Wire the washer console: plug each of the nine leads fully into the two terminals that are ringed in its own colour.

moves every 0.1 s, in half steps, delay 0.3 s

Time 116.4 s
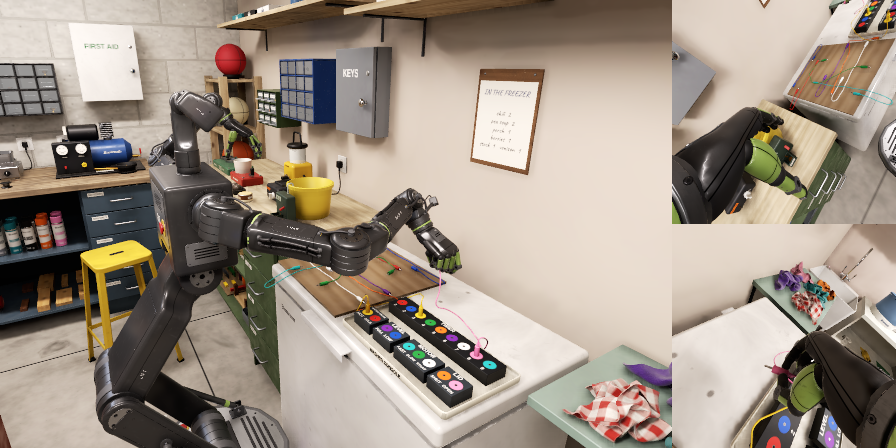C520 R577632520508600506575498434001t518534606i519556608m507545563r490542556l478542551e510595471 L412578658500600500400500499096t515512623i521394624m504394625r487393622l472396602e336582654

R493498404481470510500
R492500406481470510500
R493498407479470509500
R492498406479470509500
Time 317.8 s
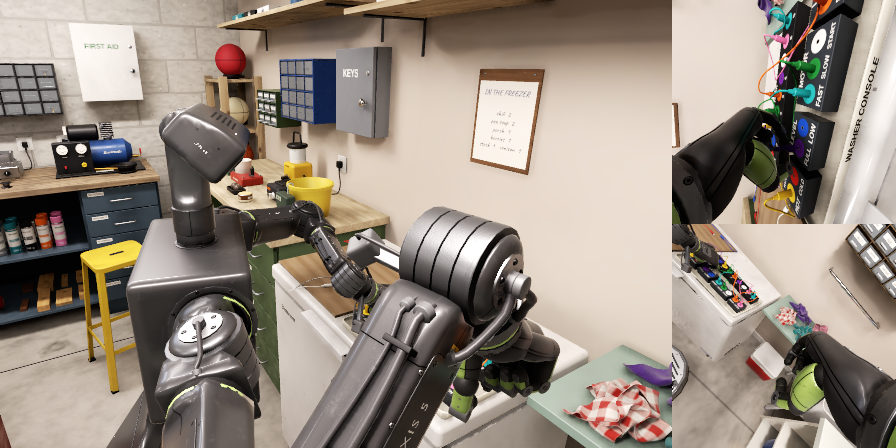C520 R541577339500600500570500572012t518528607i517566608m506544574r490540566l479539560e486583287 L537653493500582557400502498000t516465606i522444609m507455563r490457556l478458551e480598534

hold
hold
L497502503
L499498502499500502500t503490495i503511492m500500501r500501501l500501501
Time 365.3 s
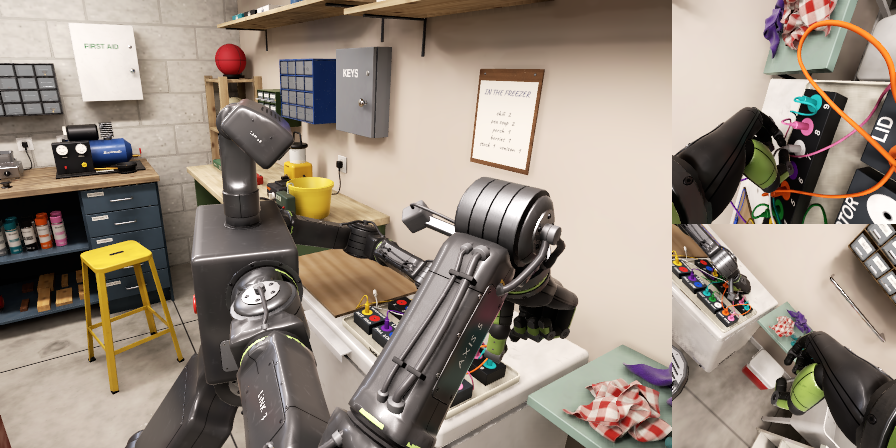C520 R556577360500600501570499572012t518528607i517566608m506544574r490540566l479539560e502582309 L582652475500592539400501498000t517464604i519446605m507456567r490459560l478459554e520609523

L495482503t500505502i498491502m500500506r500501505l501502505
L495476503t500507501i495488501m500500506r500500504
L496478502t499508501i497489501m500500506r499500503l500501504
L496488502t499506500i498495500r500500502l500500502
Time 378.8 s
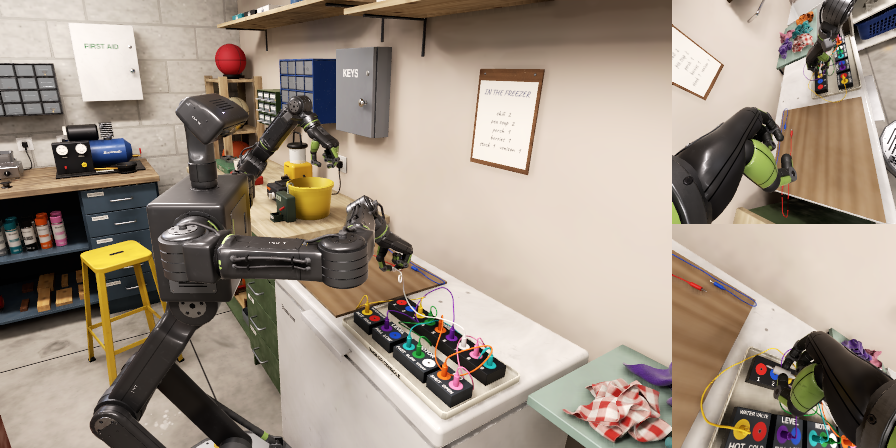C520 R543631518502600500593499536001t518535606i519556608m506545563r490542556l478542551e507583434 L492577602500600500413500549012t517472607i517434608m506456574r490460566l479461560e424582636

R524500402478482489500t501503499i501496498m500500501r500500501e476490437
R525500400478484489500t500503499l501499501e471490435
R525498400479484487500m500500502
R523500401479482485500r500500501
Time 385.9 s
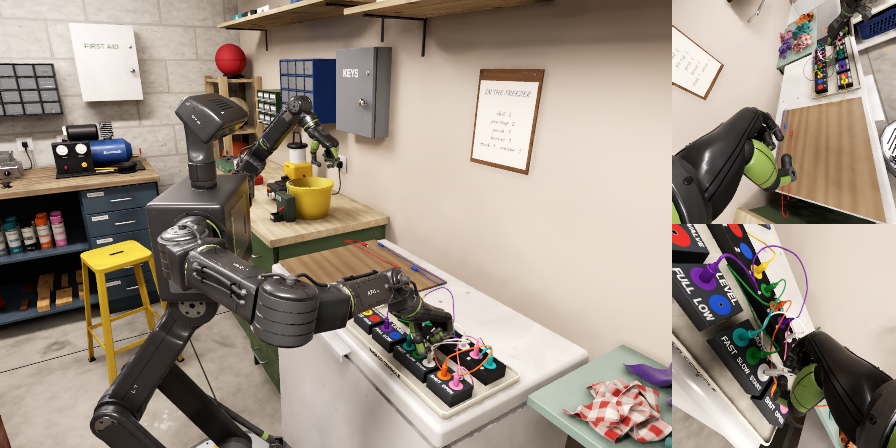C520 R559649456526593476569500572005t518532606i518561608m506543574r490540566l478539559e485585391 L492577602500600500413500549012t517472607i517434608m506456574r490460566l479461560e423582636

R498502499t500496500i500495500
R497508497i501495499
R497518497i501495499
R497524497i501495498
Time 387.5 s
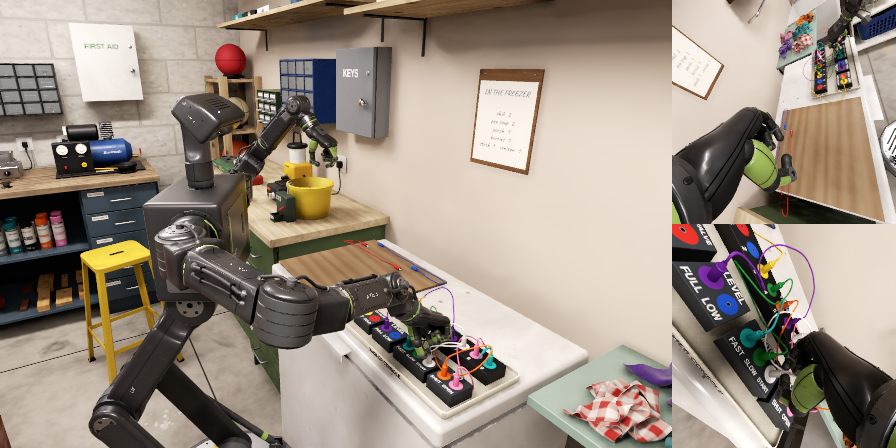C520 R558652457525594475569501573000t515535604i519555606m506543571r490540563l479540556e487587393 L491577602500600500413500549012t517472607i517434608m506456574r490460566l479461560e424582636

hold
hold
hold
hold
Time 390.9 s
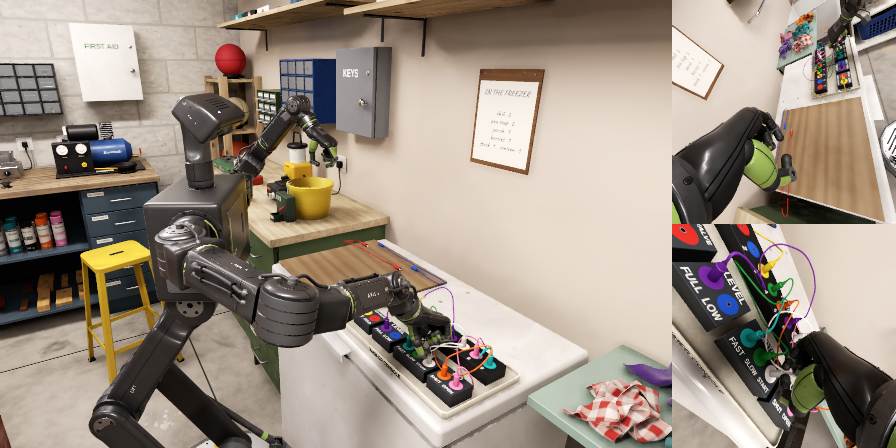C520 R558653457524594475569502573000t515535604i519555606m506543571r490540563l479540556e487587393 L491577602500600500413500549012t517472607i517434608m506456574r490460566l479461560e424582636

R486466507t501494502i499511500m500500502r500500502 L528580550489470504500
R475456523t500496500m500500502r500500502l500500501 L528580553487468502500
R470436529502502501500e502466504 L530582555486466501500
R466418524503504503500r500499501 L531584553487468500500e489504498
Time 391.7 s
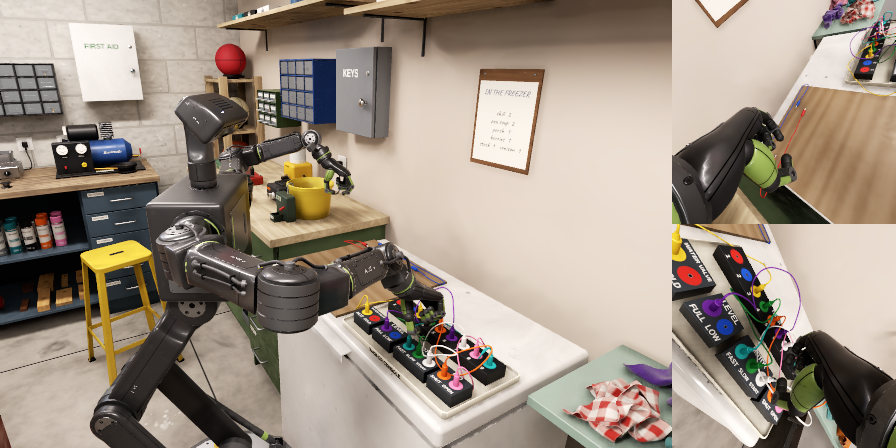C520 R553637462521594474570504572012t517528606i518566608m507543574r490541566l478540559e486578392 L504609621498598482401500511012t517472607i517434608m506456574r490460566l479461560e408580633

R440444435509508505500 L532582549489468498500
R441444436508508507500 L532584552487468497500
R441446436508508507500 L532584552488468495500
R440446435508508507500 L532582552488468495500
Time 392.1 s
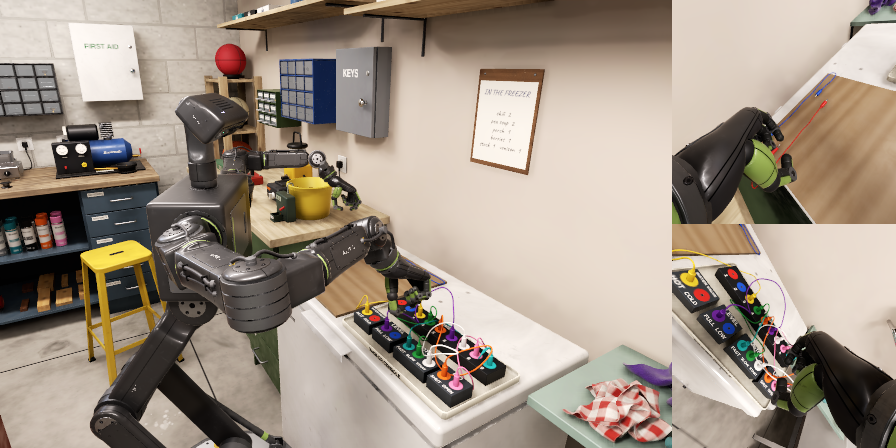C520 R541622453516596479574503568012t517528606i518566608m507543574r490540566l479539560e474574383 L512627633503596472401500487012t517472607i517434608m506456574r490460566l479461560e411580634

R438446434508506507500 L534580553490470494500
R440446432508506507500 L535576554491476495500
R441444433509508505500 L532562546497484497500
R441444433509508505500 L527546536498492499500
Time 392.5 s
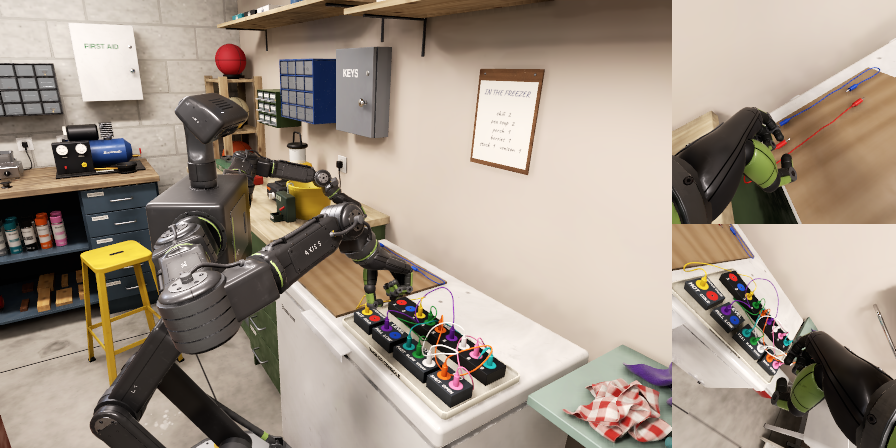C520 R528610440512598484578501563012t517528606i518566608m507543574r490540566l479539560e457575373 L519646644513593465407499464012t517472607i517434608m506456574r490460566l479461560e419582635

R441446433508508507500 L519530524
R441446433508508507500 L511516515
R440444432509508505500 L505506507
R441446433509508505500
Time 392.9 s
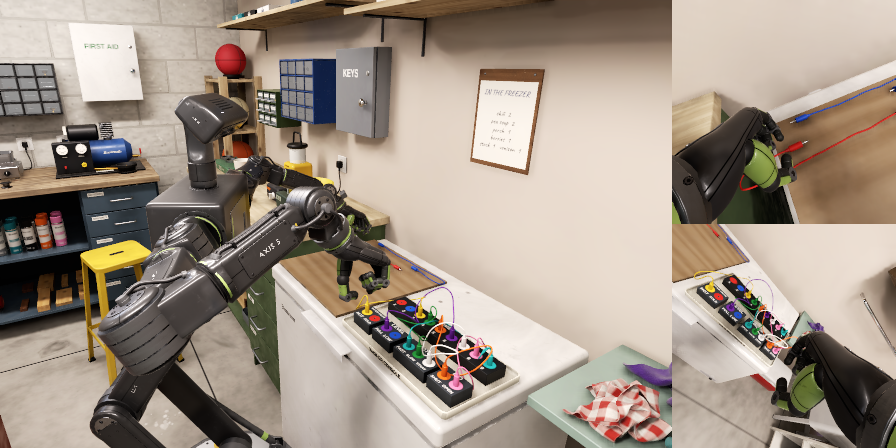C520 R515598426508599489581500559012t517528606i518566608m507543574r490540566l479539560e441579369 L526660654519591462412499452012t517472607i517434608m506456574r490460566l479461560e430588636

R444450439506506505500
R452454445506506505500
R463464457505506504500
R475474468503504503500
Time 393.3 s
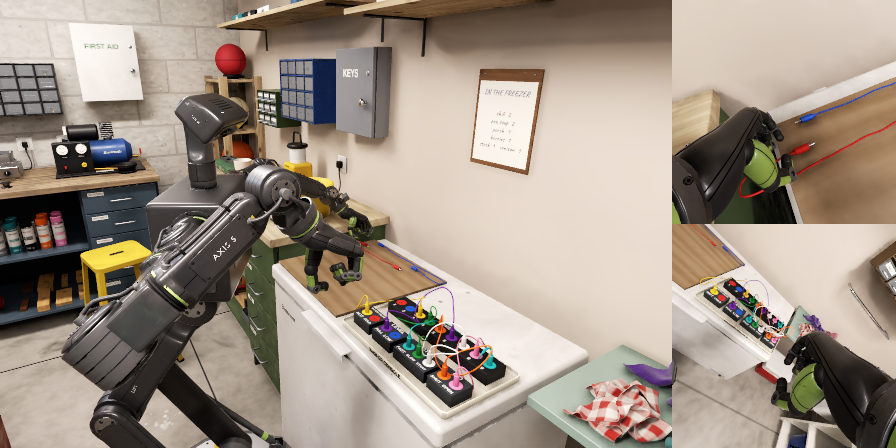C520 R502586413504600495584499554012t517528606i518566608m507543574r490540566l479539560e431584367 L528662657520591462412499452012t517472607i517434608m506456574r490460566l479461560e434589635

R484484478503502503500
R492490488
R497496495
hold
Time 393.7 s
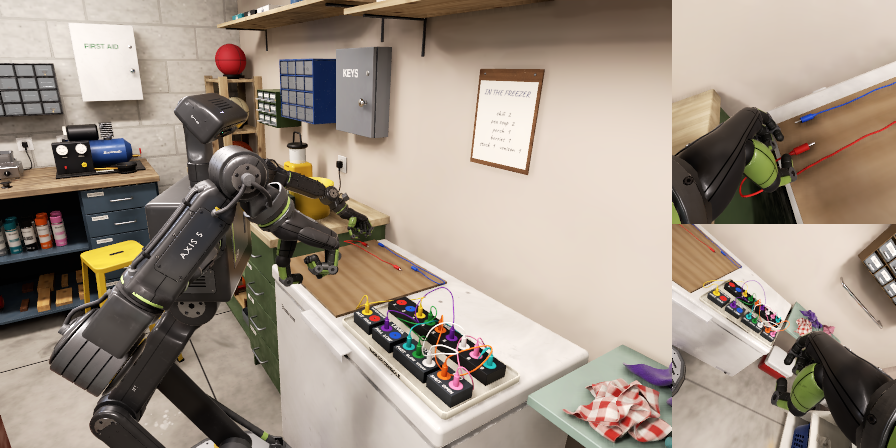C520 R493579404502600499586499551012t517528606i518566608m507543574r490540566l479539560e428585367 L528662657520591463412499452012t517472607i517434608m506456574r490460566l479461560e433589635

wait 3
L500498500
R500500500
hold
hold
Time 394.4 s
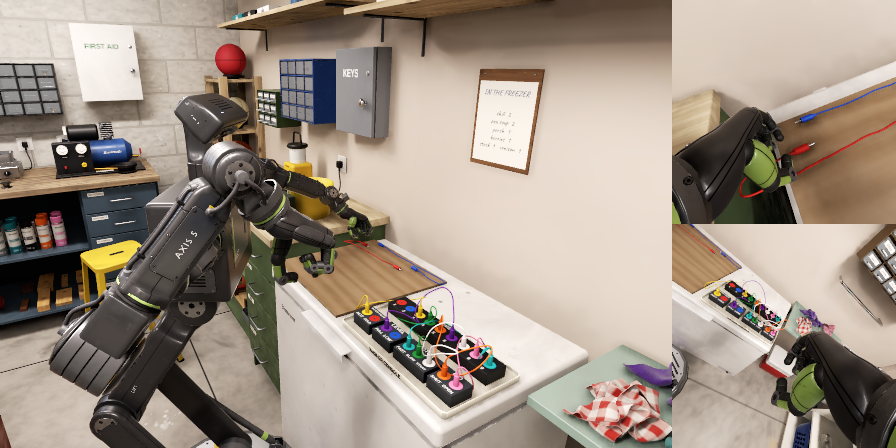C520 R492578402501600500586499551012t517528606i518566608m507543574r490540566l479539560e428585367 L528662657520591463412499452012t517472607i517434608m506456574r490460566l479461560e433589635

L504504493500498500500
L506508484501496498500
R500500497 L507512480500496500500
L506516481500496500500
L505518485
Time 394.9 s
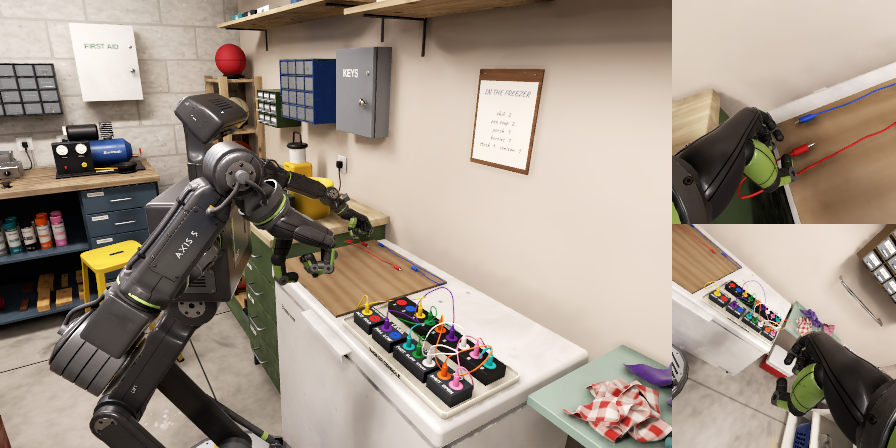C520 R492578402501600500586500551012t517528606i518566608m507543574r490540566l479539560e428585367 L529663656520591463413499451012t517472607i517434608m506456574r490460566l479461560e434589635

L502516491500498500500
L501512496
L500510497
hold
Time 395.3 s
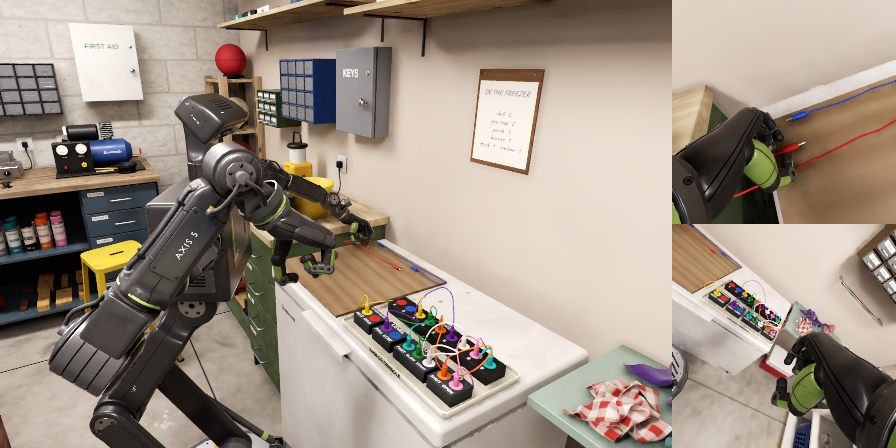C520 R492578402501600500586500551012t517528606i518566608m507543574r490540566l479539560e428586367 L530667652521591463414500449012t517472607i517434608m506456574r490460566l479461560e434590635

hold
hold
L497500500t500495500i501504500
L497498500
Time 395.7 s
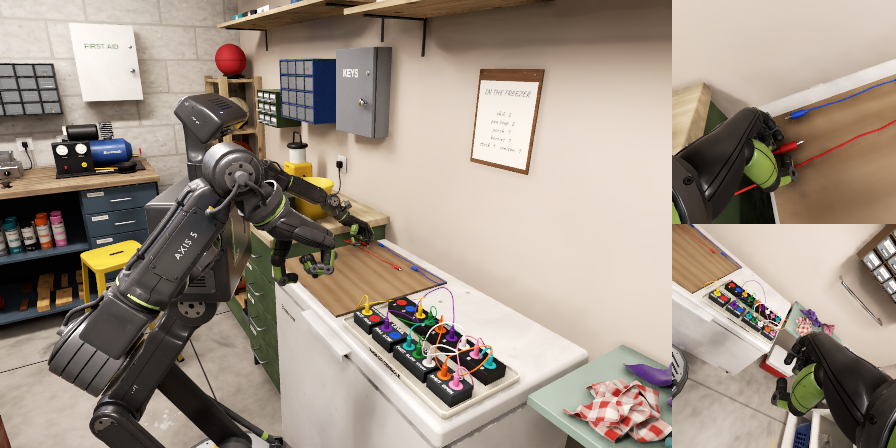C520 R492578402501600500586499551012t517528606i518566608m507543574r490540566l479539560e428586367 L530668652522591463414500449012t518472606i517434607m506456574r490460566l479461560e435591635

Li501505500
Li500504500
Lt500499500i500504500
Lt500498500i500504500
Lt500497500i501505500
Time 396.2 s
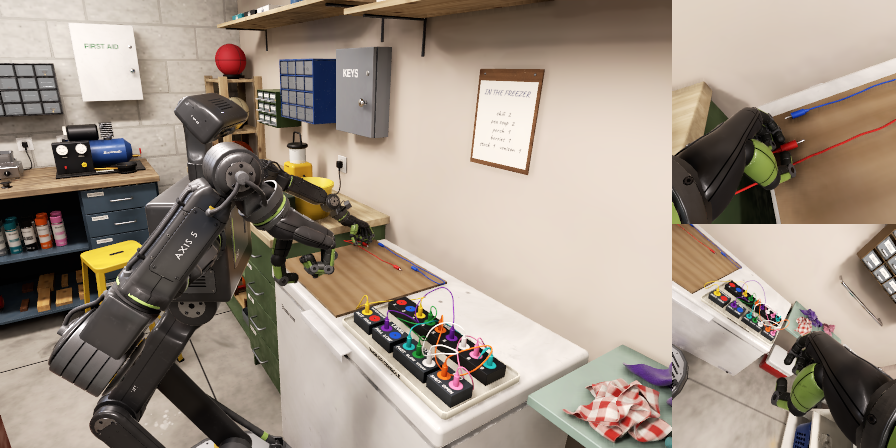C520 R492578402501600500586499551012t517528606i518566608m507543574r490540566l479539560e428586367 L530668652521591463414499449005t518468606i518439607m506456574r490460566l479461560e435590635

Lt500501500i500501500
L498498499t500497498i500503498m500500499r500500499l500500499
Lt501494497i501506497m500500497r500500497l500500497
Lt501491496i502508496l501500497
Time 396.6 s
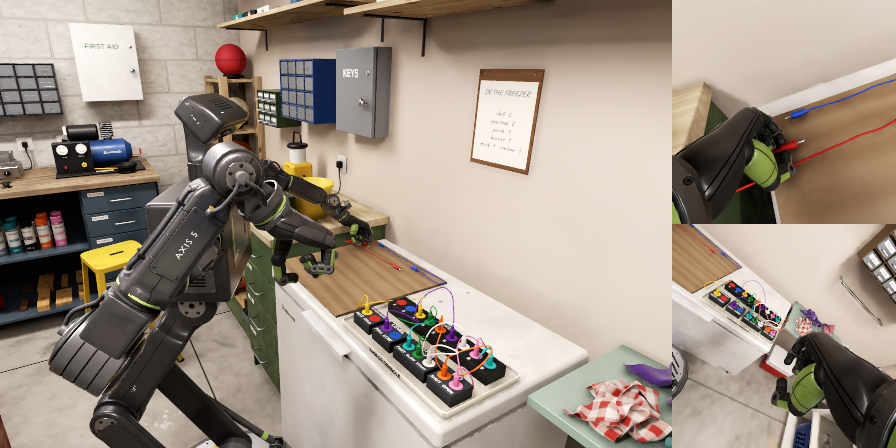C520 R492578402501600500586499551012t517528606i518566608m507543574r490540566l479539560e428586367 L530668652521591463414500449001t518466607i519443608m506456574r490460566l479461560e435590635

L501494498m500500497r500500497
L502474494502500501500m500500497r500500497l501499498
L503454484504502501500m500500497l501500498
L507450456510508504500m500500497r500500497l500500498
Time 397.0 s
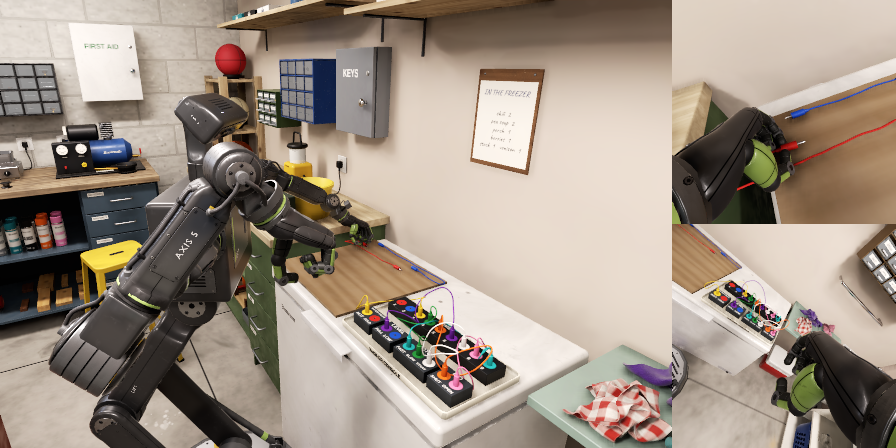C520 R492578402501600500586500551012t517528606i518566608m507543574r490540566l479539560e428586367 L530668652521591463414499449000t518465606i519444607m507456572r490460563l479461557e435590635

L515456428515514507500m500500497r500500497l500500498
L520462409519516509500
L523466401523518510500m500500497r500499498l500499498
L524468396523518510500
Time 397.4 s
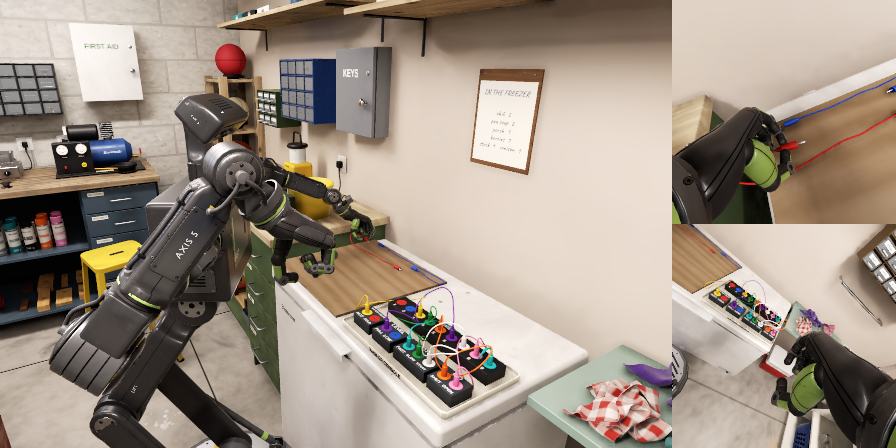C520 R492578402501600500586500551012t517528606i518566608m507543574r490540566l479539560e428585367 L531660645518593467412500453000t518465606i520444608m507456568r490460560l479461554e432588636

L524468396523518510500
L521470396523520510500m500499498r499499499l500499499
L521470396525520508500e556502493
L522470395524518505500e567502487
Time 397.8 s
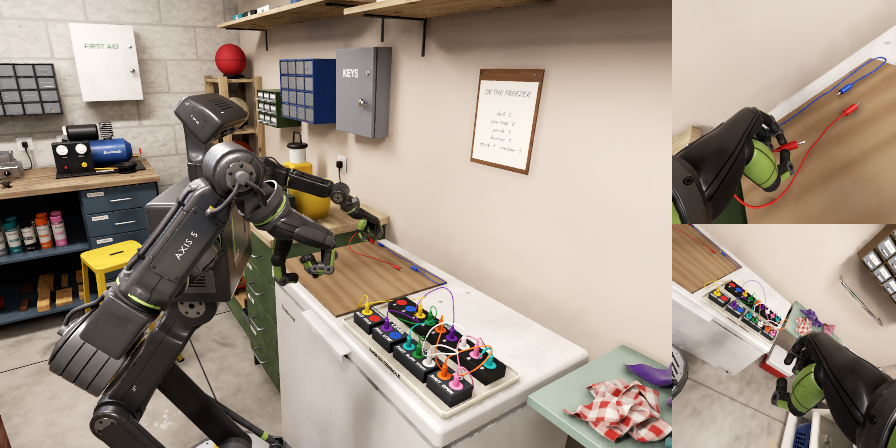C520 R492578402501600500586500551012t517528606i518566608m507543574r490540566l479539560e428585367 L535653624508598482407501464000t518465606i520444608m507456565r491459558l479460552e434588635

L522470395524518505500r500499499l500499499e573500483
L519472395524520505500
L521470396524520502500
L521472396524518502500
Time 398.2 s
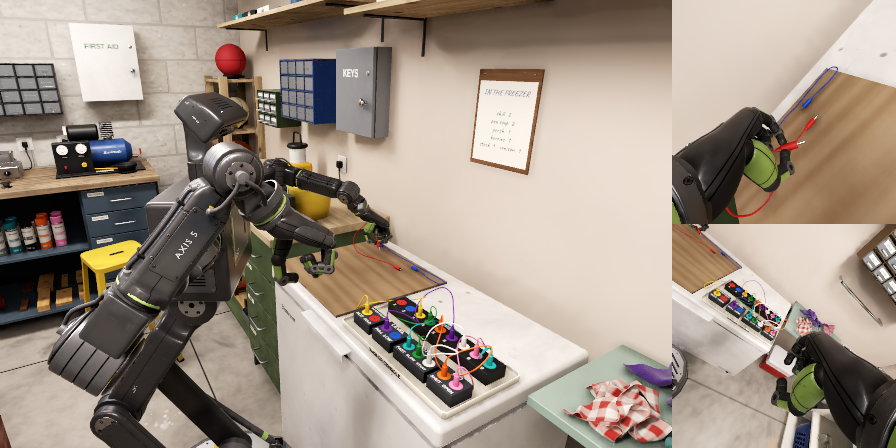C520 R492578402501600500586500551012t517528606i518566608m507543574r490540566l479539560e427585367 L540646602501600500402501478001t518465606i520444608m507455563r490458557l478459552e445589634

L519472395524518505500
L519470395524520502500e596490438
L518470397526520501500e591484431
Re504502498 L517472398524518500500e587482424
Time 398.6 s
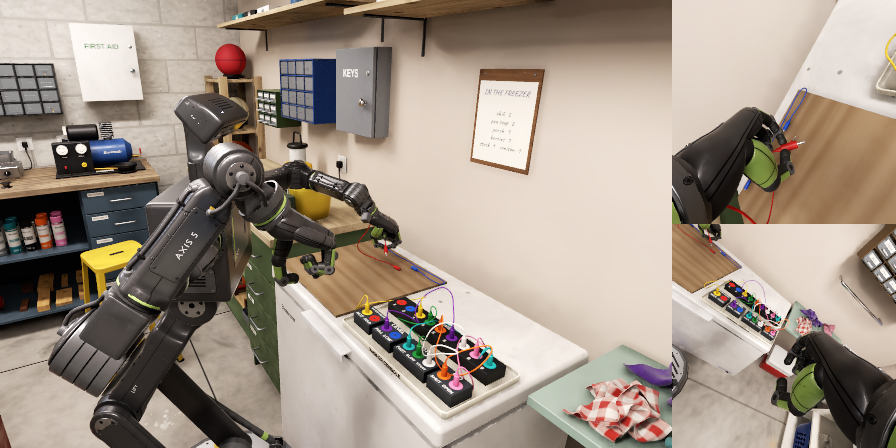C520 R492578402501600500586500551012t517528606i518566608m507543574r490540566l479539560e427585367 L544640580500598519400501492001t518465606i520444608m507455563r490458556l478458551e464590627

L516476395524518500500e580484416
L515484397525520498500e575488407
L517496398525520495500e565492406
L512528415522518496500e552504415
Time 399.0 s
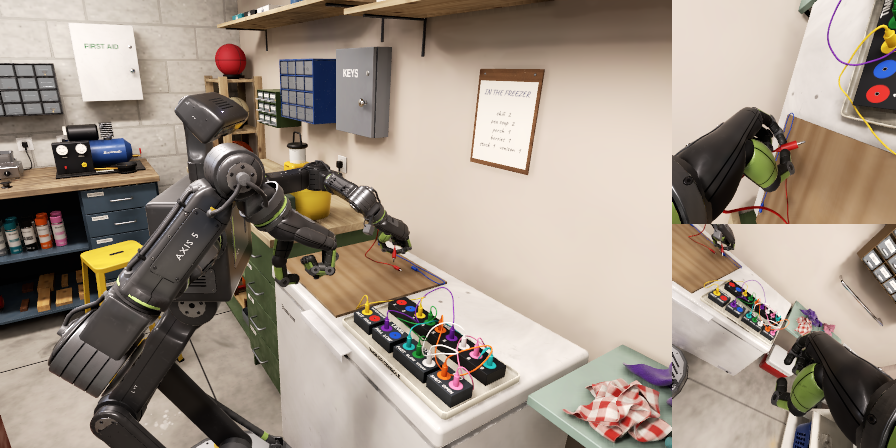C520 R493578402501600500586500551012t517528606i518566608m507543574r490540566l479539560e427585367 L549634557503593537400500507001t518465606i520444608m507455563r490458556l478458551e484587612

Re500500500 L508556438520516496500e536522431
L504562461513510498500
L501552480504506498500
L499536492501502498500
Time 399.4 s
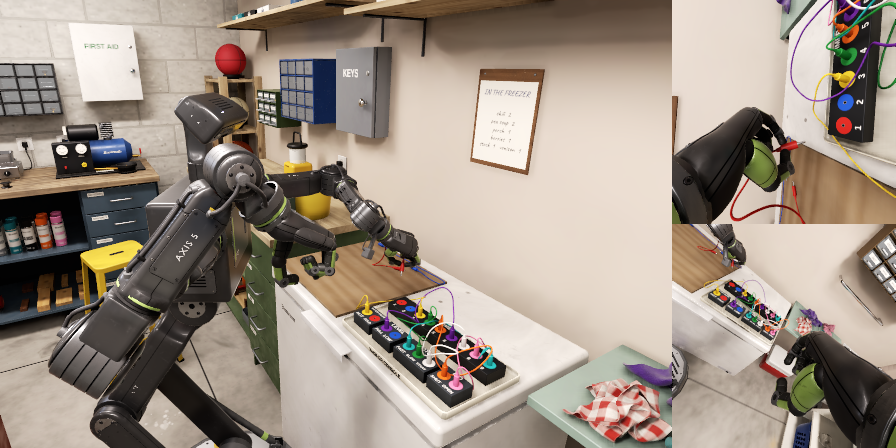C520 R492578402501600500586499551012t517528606i518566608m507543574r490540566l479539560e427585367 L552637537511584552402500521001t518465606i520444608m507455563r490458556l478458551e498585592

L498522499
L498510499
hold
hold
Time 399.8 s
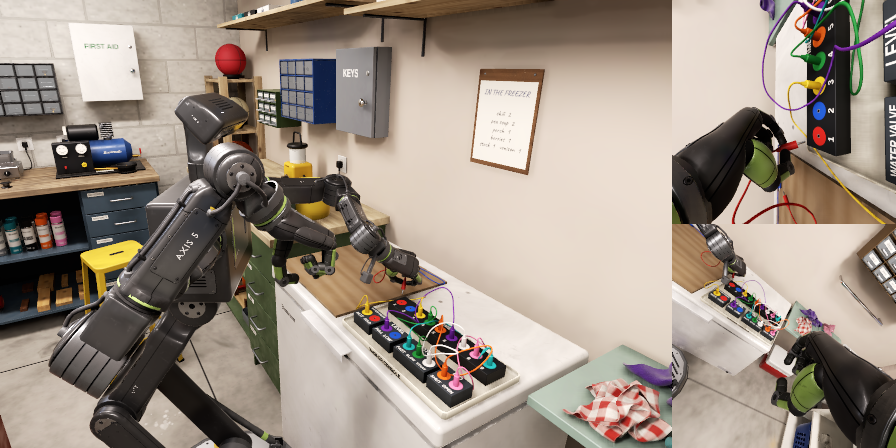C520 R492578402501600500586500551012t517528606i518566608m507543574r490540566l479539560e428585367 L553647533514582556403500524001t518465606i520444608m507455563r490458556l478458551e501591585

hold
hold
hold
L496498505
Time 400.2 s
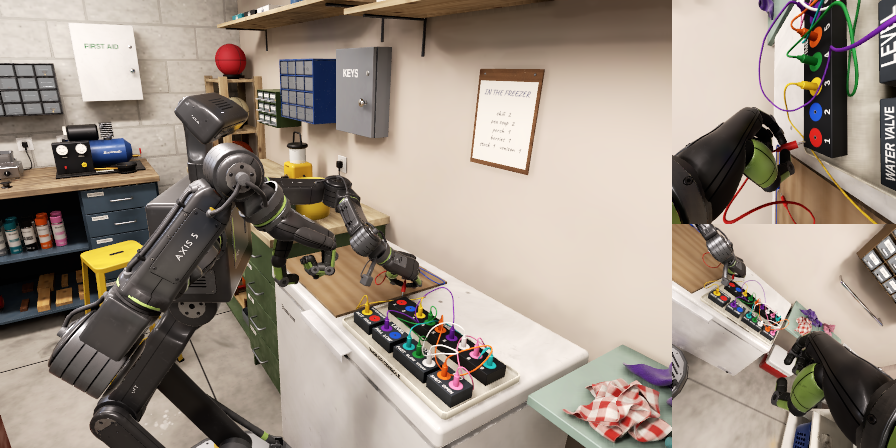C520 R492578402501600500586499551012t517528606i518566608m507543574r490540566l479539560e427585367 L553648532514582556403500524001t518465606i520444608m507455563r490458556l478458551e501592584

hold
hold
hold
hold
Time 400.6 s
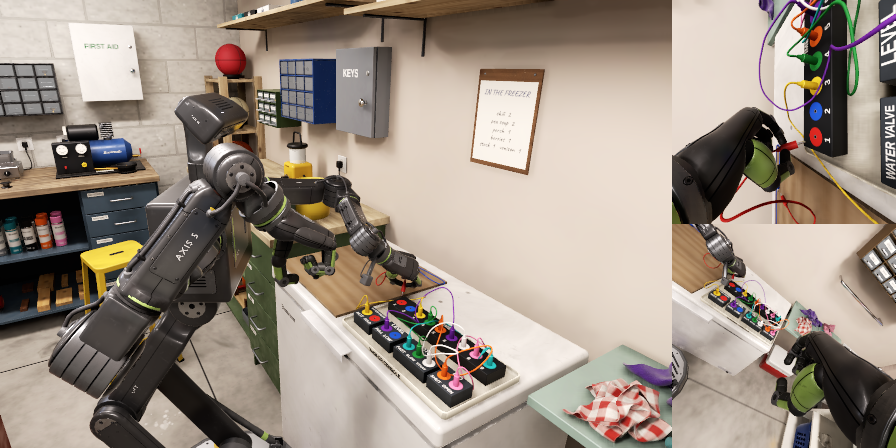C520 R492578402501600500586499551012t517528606i518566608m507543574r490540566l479539560e427585367 L553648533514582556403500524001t518465606i520444608m507455563r490458556l478458551e501592585

hold
L494502492
L490508484
L492512485
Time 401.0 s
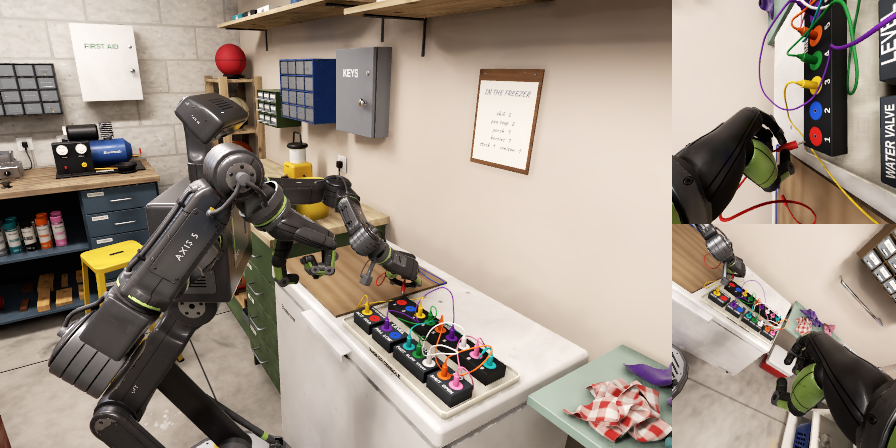C520 R492578402501600500586499551012t517528606i518566608m507543574r490540566l479539560e427585367 L553648533514582556403500524001t518465606i520444608m507455563r490458556l478458551e501592585

L497512495
L500508503
L503506508
L505508510
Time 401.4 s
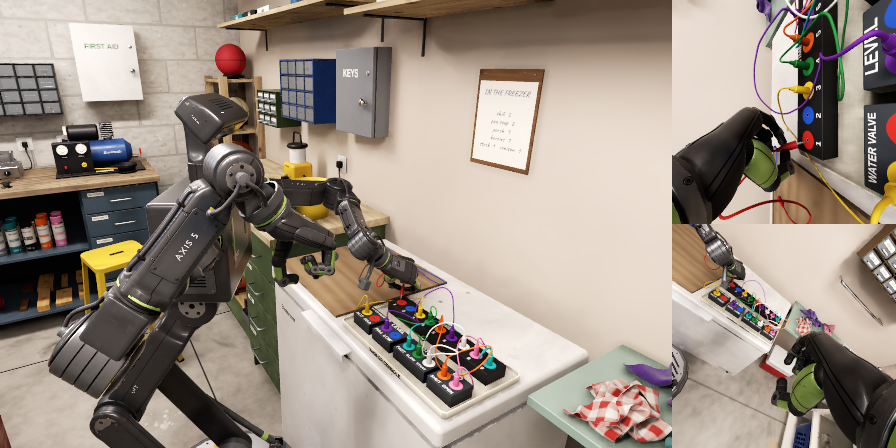C520 R492578402501600500586499551012t517528606i518566608m507543574r490540566l479539560e427585367 L552650530514582556403500524001t518465606i520444608m507455563r490458556l478458551e502594582

L505508507
L500502500
L495498496
L492496491
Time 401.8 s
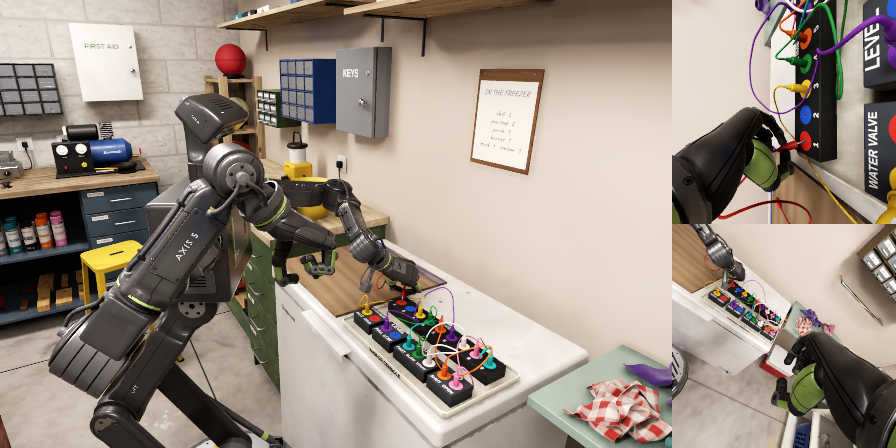C520 R492578402501600500586499551012t517528606i518566608m507543574r490540566l479539560e427585367 L553653531514582556403500524000t518465606i520444608m507455563r490458556l478458551e502595582

L492496488
L490498484
L490500484
L492500488
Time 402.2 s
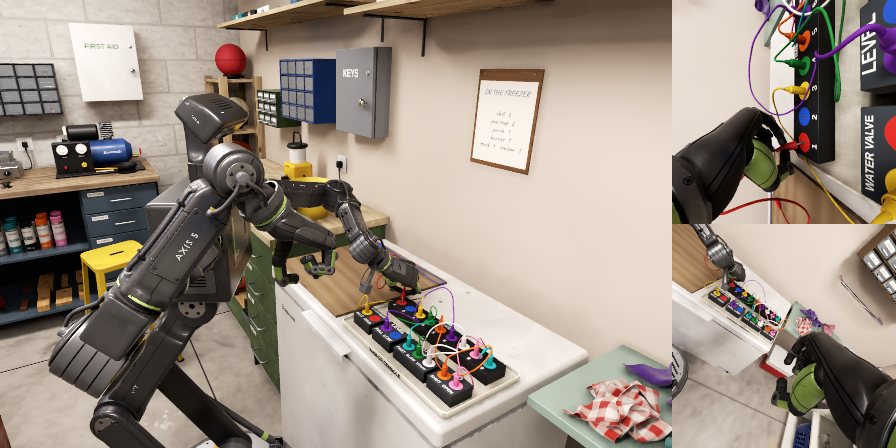C520 R492578402501600500586499551012t517528606i518566608m507543574r490540566l479539560e428585367 L553652529514582556403500524001t517465606i520444608m507455563r490458556l478458551e502595582

L492502493
hold
hold
hold
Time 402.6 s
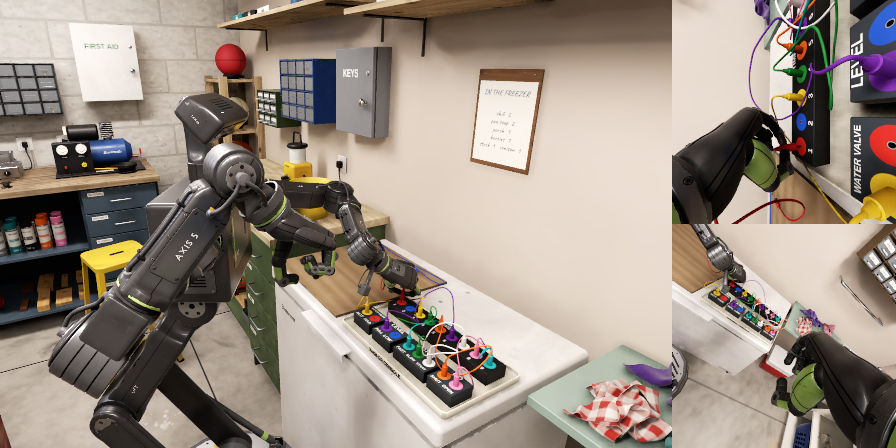C520 R492578402501600500586499551012t517528606i518566608m507543574r490540566l479539560e427585367 L552652526514582556403500524001t517465606i520443608m507455563r490458556l478458551e503596579

hold
L494502500
Lt501489494i501512493r500499500
L494506500t502488494
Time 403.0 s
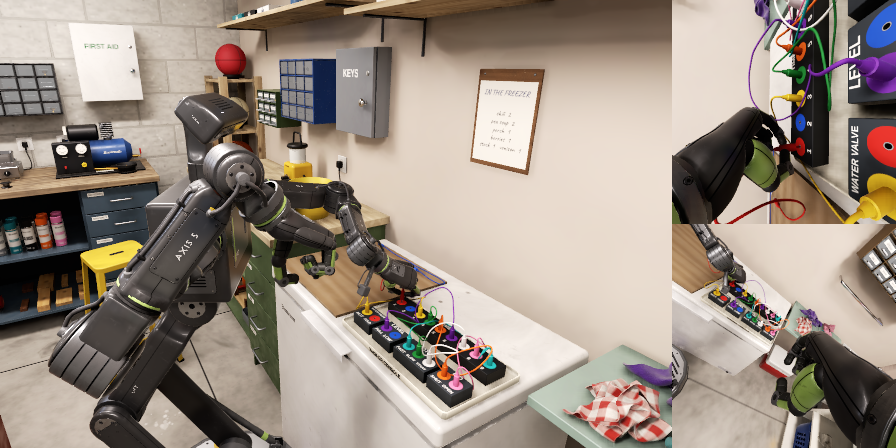C520 R492578402501600500586499551012t517528606i518566608m507543574r490540566l479539560e427585367 L551652526514582556403500524001t517465606i520443608m507455563r490458556l478458551e503596579

L494508500e500500500
L495508503e500500500
L496508505e500500500
hold
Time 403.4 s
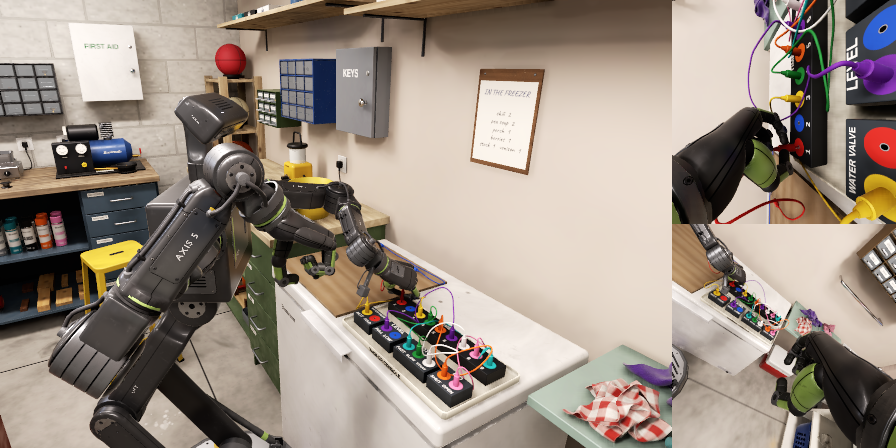C520 R492578402501600500586499551012t517528606i518566608m507543574r490540566l479539560e427585367 L551653525514582556403500524000t516464606i523443608m507455563r490457556l478458551e503596579

hold
L498504506
L498504506500500500500
Lt502490495i498506498
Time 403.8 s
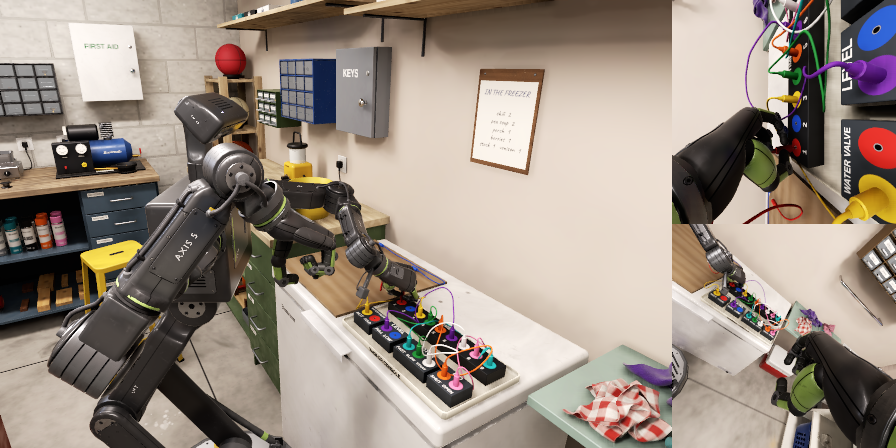C520 R492578402501600500586499551012t517528606i518566608m507543574r490540566l479539560e427585367 L551653525514582556403500524000t516464606i524445607m507455563r490457556l478458551e503596578

Li499506498
Lt502492496
L500498503t502496498i498501499m500501503r500501502l500501501
L502496504496500502500t502504501i499493501m500500506r500502507l501501504
